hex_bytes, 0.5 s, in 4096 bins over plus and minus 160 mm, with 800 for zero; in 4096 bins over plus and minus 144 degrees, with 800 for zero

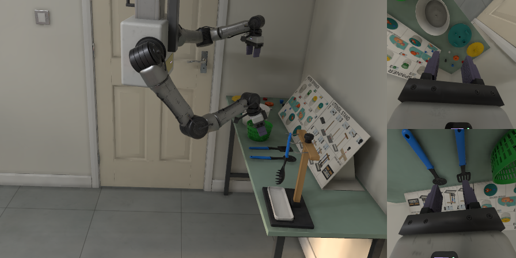R 383 812 1781, 43 90 1, -4 0 100, 44. L 364 539 2215, -1 100 1, -54 -1 84, 48. Base. Camera 932, 2 42 91, 100 -6 0

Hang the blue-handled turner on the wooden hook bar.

8008008008008008008788008008008008008007CD8187FF831
